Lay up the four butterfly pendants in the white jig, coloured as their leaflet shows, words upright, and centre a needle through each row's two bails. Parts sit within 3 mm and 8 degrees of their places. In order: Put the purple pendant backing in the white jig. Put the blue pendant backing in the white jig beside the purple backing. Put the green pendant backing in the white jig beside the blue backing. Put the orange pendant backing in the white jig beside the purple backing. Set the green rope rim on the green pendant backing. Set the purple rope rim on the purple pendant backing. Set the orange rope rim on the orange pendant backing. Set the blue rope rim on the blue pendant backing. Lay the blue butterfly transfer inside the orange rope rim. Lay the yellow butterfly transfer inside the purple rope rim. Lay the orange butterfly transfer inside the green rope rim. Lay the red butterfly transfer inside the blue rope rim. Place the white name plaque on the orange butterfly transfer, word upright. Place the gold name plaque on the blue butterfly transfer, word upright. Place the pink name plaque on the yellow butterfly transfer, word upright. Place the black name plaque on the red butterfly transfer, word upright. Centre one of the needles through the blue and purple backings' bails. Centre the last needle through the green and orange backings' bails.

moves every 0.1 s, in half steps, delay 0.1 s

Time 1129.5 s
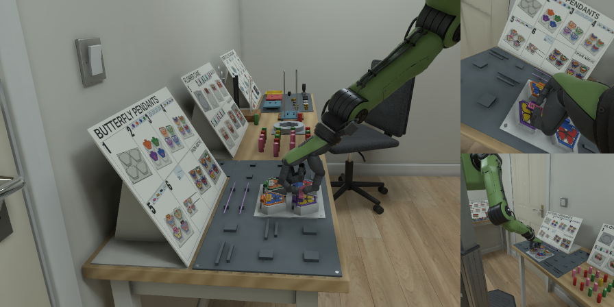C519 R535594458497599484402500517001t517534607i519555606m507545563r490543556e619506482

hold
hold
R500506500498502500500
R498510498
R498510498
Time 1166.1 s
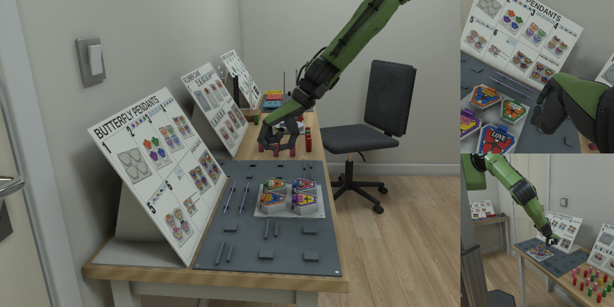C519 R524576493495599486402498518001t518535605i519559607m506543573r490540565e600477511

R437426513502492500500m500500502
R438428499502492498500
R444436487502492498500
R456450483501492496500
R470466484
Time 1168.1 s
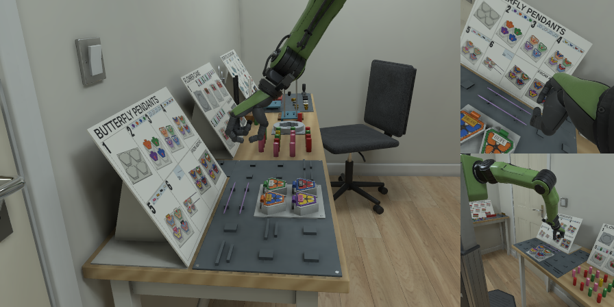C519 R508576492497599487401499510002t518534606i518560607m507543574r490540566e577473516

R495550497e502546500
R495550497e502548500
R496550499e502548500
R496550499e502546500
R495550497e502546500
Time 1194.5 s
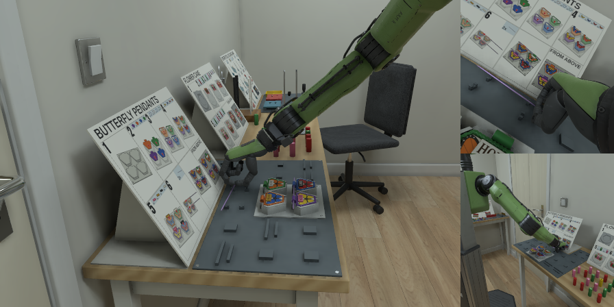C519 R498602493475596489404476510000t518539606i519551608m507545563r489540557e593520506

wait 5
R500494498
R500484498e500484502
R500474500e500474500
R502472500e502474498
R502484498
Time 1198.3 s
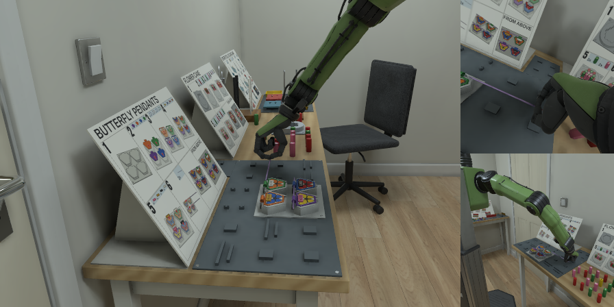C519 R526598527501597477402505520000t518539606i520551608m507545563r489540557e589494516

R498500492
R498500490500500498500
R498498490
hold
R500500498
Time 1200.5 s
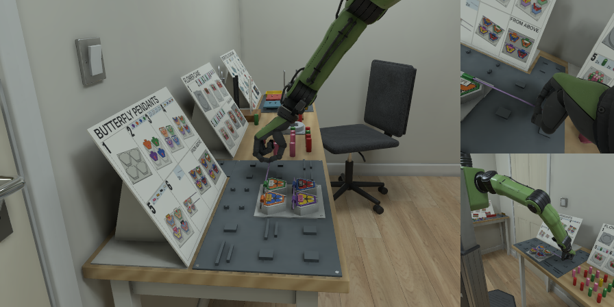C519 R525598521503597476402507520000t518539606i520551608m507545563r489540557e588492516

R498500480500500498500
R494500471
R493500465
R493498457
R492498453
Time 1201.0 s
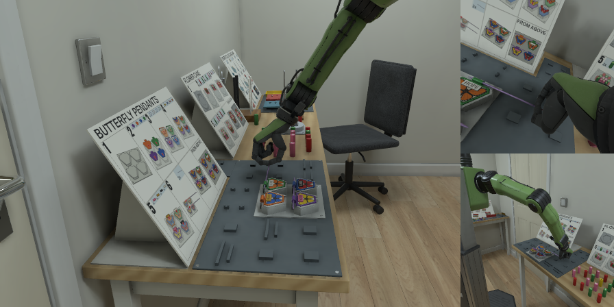C519 R523598513503597476402508520000t518539606i520551608m507545563r489540557e587491516

R491498457
R493500467500500502500
R495500475
R498500482
R500500490
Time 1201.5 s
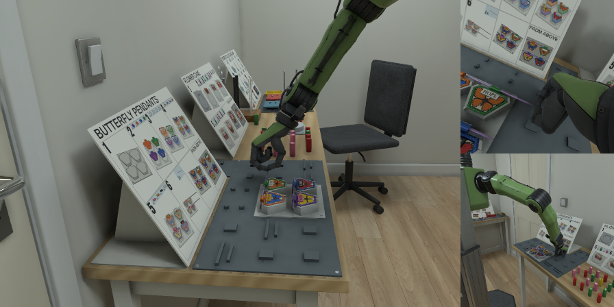C519 R522598505503597477402507520000t518539606i520551608m507545563r489540557e587491516

hold
hold
hold
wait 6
R502498498502500500500
R501498494
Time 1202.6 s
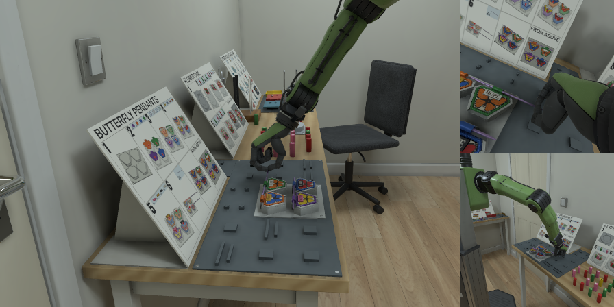C519 R522598504503597477402507520000t518539606i520551608m507545563r489540557e587491516

R498500488500500502500
R497500486
R497498486500500502500
R498498488
R498500490500500502500
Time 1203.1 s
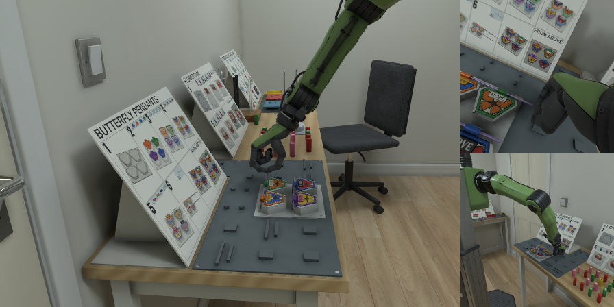C519 R521598501501597478402506520000t518539606i520551608m507545563r489540557e588492516

R500500492
hold
hold
hold
R498500492500500502500
R497500484501500504500
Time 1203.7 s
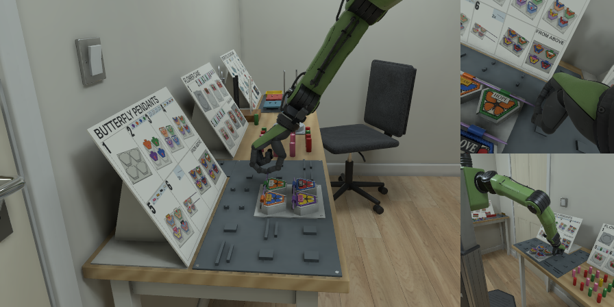C519 R521598500501597478402505520000t518539606i520551608m507545563r489540557e589493516

R497498478501500504500
R497498476501500504500
R495500477501500504500
R496500482
R498500490
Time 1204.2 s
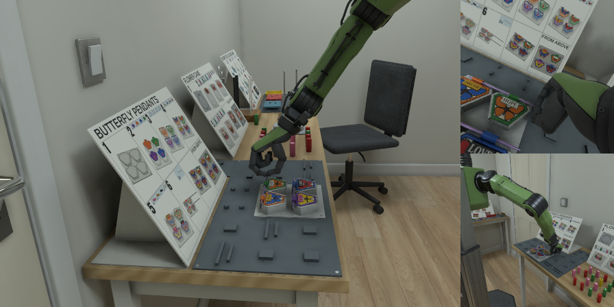C519 R520598494497598478402502520000t518539606i520551608m507545563r489540557e591496515

R499500496
hold
hold
Rt500503499i501497498r500499500
Rt500501499i500499499
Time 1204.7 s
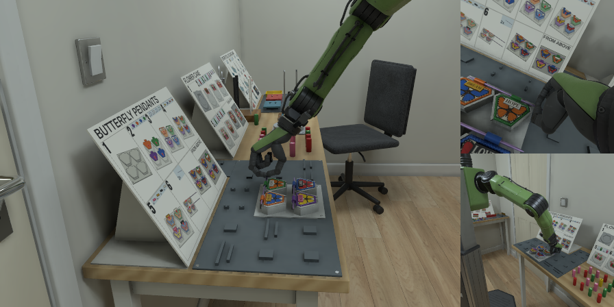C519 R520598494498598478402502520000t518539606i520551608m507545563r489540557e591496515

Rt500499500i500501500r500501500
Rt500497500i500502500r500501500
Rt500496500i500504500
Ri499507500m500499503r500499503
Rt500499501m500499507r500499505
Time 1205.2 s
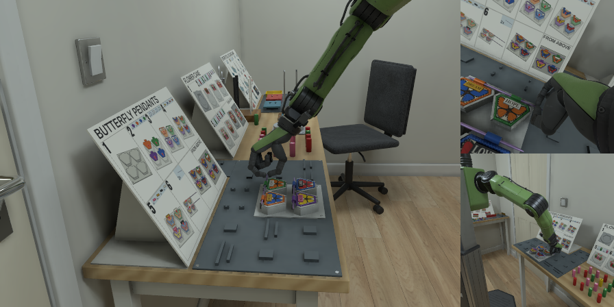C519 R520598494498598478402502520000t518535605i519555608m507544564r489540558e591496515

Rm500498507r501499506
Rm500500506r501500505
Rm500500505r500501504
hold
hold
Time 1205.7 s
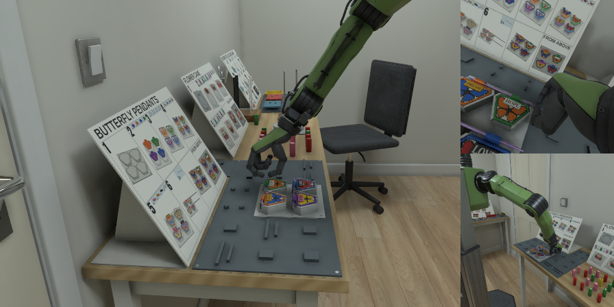C519 R520598494498598478402502520001t518535607i519559608m507543573r490540565e591496515

R502500510
R505500522499500496500
R507498525499498494500
R507500523501498494500
R510500520501500496500
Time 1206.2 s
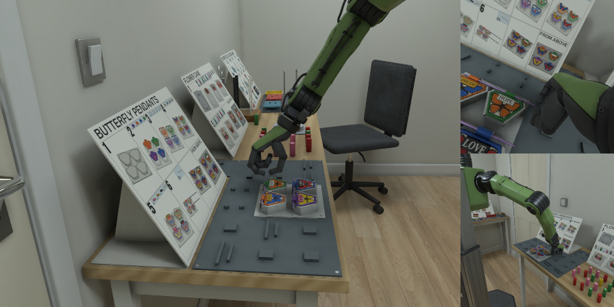C519 R521598499501598478402505519001t518535607i519559608m507543574r490540566e588493516

R515502513499500496500
R517504503499500496500
R513506493
R505504485
R500500480500500502500
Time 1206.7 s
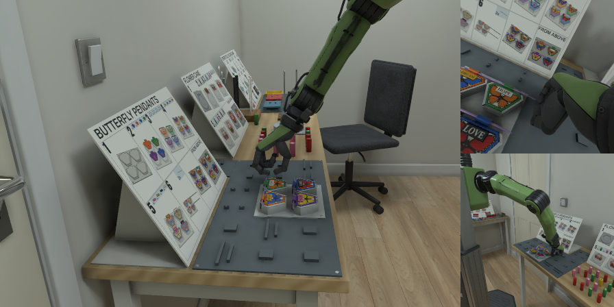C519 R524599499503597478402508519001t518535607i519559608m507543574r490540566e589492516

R498500480
R499500484500500502500
R498500490500500502500
R498500492500500502500
hold
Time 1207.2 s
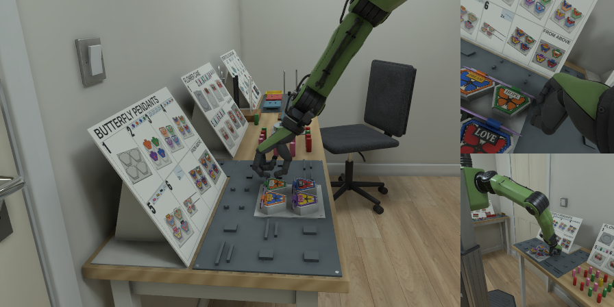C519 R524600495502598478402506519001t518535607i519559608m507543574r490540566e591494516

R500498498
hold
hold
hold
hold
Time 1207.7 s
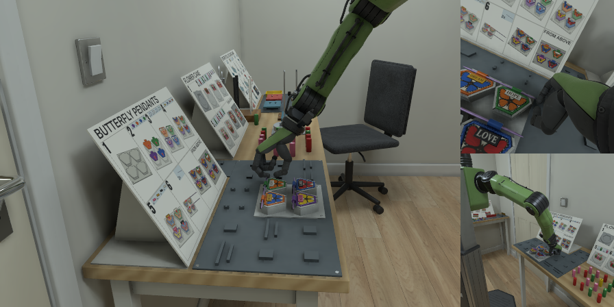C519 R524599495502598478402506519001t518535607i519559608m507543574r490540566e590494516

hold
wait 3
R503498516500500498500t500494500i499505500
R505498532499500494500t499486500i498513500
R506496540498498492500t499490499
R506496540498498492500t499492501
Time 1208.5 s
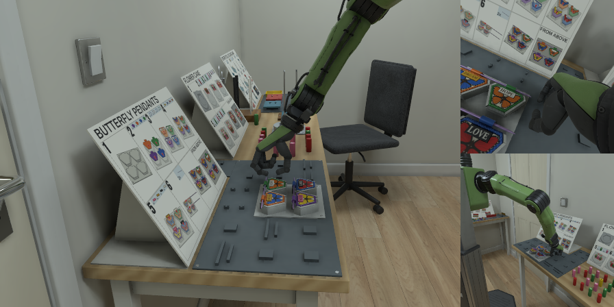C519 R525599500505597478402510519017t517525606i517569608m507543574r490540566e587491516

R506496538499498494500t500497500
R507496533497498496500
R504498520
hold
hold
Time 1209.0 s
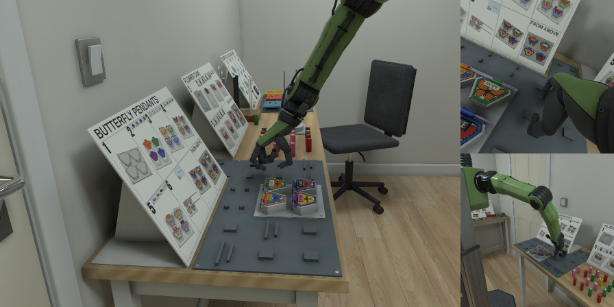C519 R526598507508597476402513517020t517522606i517572608m507543574r490540566e585488517

hold
R500494500
R500482500e498480500
R500464500e496464501
R502452500e494450499
R502446500e492446500
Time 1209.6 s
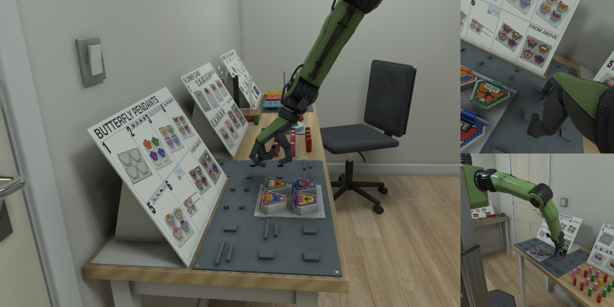C519 R525593507509597476402513517021t517522606i517572608m507543574r490540566e585481517

R502450500e494450501
R502458500e506460499
R502474500e506476501
hold
hold
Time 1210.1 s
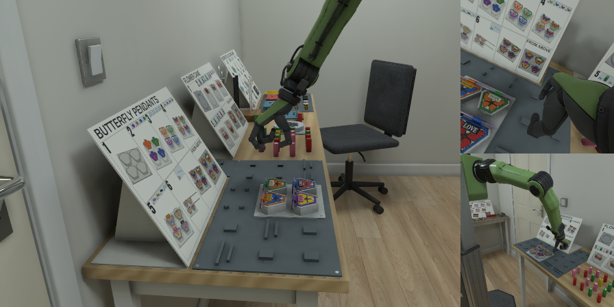C519 R526583507508597476402513517021t517522606i517572608m507543574r490540566e585473517

hold
hold
hold
hold
hold
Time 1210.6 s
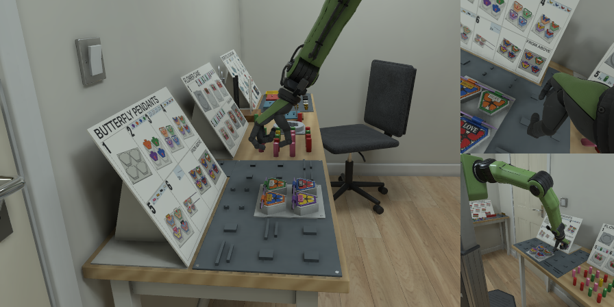C519 R526583507508597476402513517021t517522606i517572608m507543574r490540566e585473517

hold
hold
hold
hold
hold
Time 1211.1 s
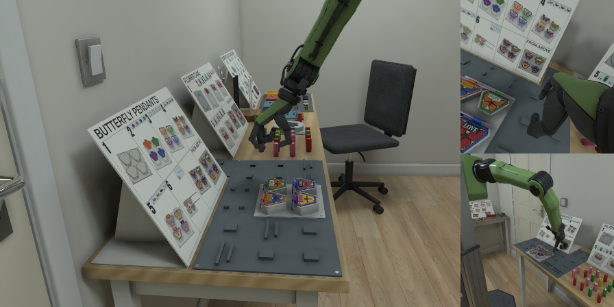C519 R526583507508597476402513517021t517522606i517572608m507543574r490540566e585473517

hold
hold
hold
hold
hold
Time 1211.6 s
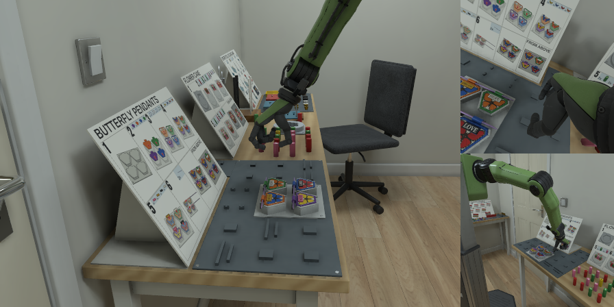C519 R526583507508597476402513517021t517522606i517572608m507543574r490540566e585473517

done
